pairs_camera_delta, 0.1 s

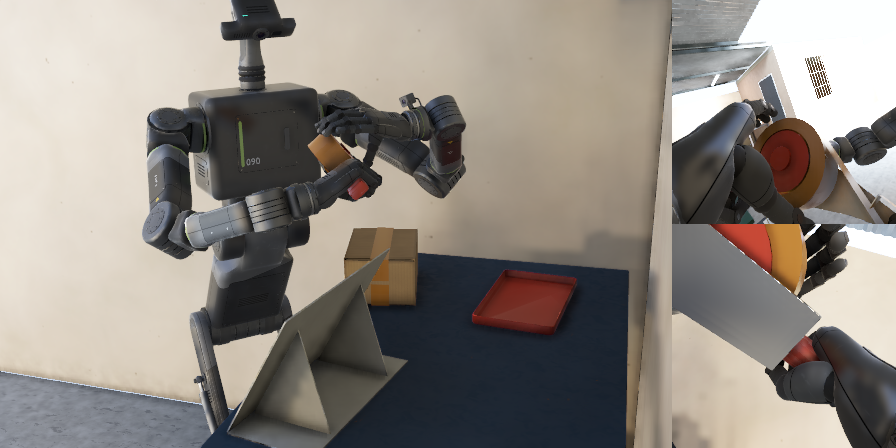R 88 -55 1461, 87 35 34, 39 -92 -6, 0, tips 38 65 102, 20 41 66, 5 40 65, -10 36 62, -23 34 59. L 8 -142 1536, -74 67 12, 56 51 65, 96, tips 15 26 115, 21 -120 115, 4 -120 117, -12 -121 113, -28 -117 92. Base. Camera 1592, -4 -95 -30

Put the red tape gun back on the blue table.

R: position x=+0 y=-1 z=+0 rotation rx=+0.6 ry=-0.2 rz=+0.6 thumb thumb_x=-4 thumb_y=+8 thumb_z=-5 index index_x=+0 index_y=+4 index_z=-13 middle middle_x=+0 middle_y=+6 middle_z=-8 ring ring_x=+0 ring_y=+6 ring_z=-11 little little_x=-1 little_y=+6 little_z=-15 | L: position x=-8 y=+8 z=+1 rotation rx=-0.1 ry=-0.1 rz=+0.3 thumb thumb_x=+0 thumb_y=+0 thumb_z=-1 index index_x=+0 index_y=+0 index_z=+1 middle middle_x=+0 middle_y=+1 middle_z=+0 ring ring_x=+0 ring_y=+0 ring_z=+0 | base forward=+0 left=+0 turn_left=+0.0
